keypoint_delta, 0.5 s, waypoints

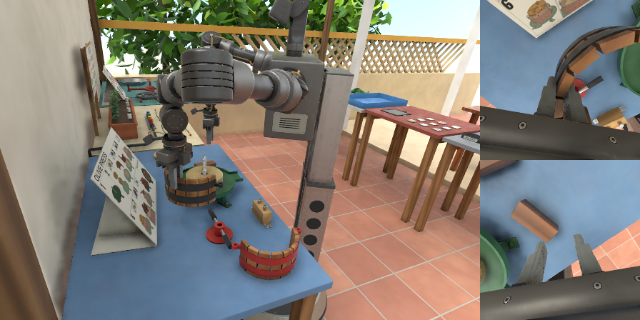R -122 509 1290, 0 100 0, 11 0 99, 40. L -174 447 756, 0 100 -1, 47 1 88, 12. Base. Camera 1471, 2 43 90, 100 -5 0

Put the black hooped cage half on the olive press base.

R500500500500500499501500499 L472497700506499484500500522 B500500500
